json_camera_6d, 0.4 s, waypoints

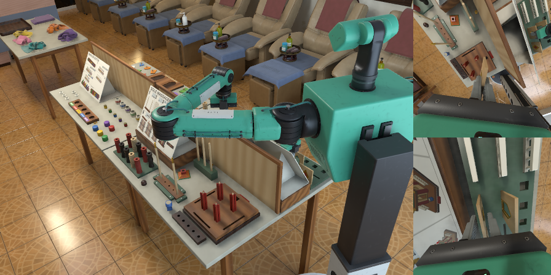R 451 123 1989, 8 82 57, 80 -39 46, 26. L 78 -80 1605, 7 82 57, 100 -3 -8, 6. Base. Camera 2166, -7 -82 -57
{"right": {"position": [0.451, 0.123, 1.989], "rotation": [-0.597, -0.419, 0.684, 0.799, -0.391, 0.458], "gripper": 0.026}, "left": {"position": [0.078, -0.080, 1.605], "rotation": [0.049, -0.571, 0.819, 0.997, -0.026, -0.078], "gripper": 0.006}, "base": [0.000, 0.000, 0.000]}

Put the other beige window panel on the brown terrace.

{"right": {"position": [0.451, 0.124, 1.989], "rotation": [-0.597, -0.418, 0.684, 0.798, -0.391, 0.458], "gripper": 0.000}, "left": {"position": [0.078, -0.080, 1.605], "rotation": [0.049, -0.571, 0.819, 0.997, -0.026, -0.078], "gripper": 0.000}, "base": [0.000, 0.000, 0.000]}
